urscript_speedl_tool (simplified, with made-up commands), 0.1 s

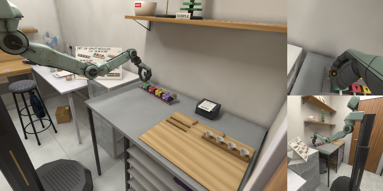R 22 521 1258, -1 100 0, 94 1 34, 18, tips 19 37 148, 31 75 150, 7 75 149, -13 48 74. Base. Camera 594, 2 48 88, 100 -3 0

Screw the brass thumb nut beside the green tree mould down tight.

speedl(in_tool([0.003, 0.002, -0.001, 0.00, -0.03, 1.19]), a=5)
rq_move(247)
set_thumb([0.000, 0.000, 0.000])
set_index([0.000, 0.000, 0.000])
set_middle([0.000, 0.000, 0.000])
set_ring([0.000, 0.000, 0.000])
set_base([0.000, 0.000, 0.00])
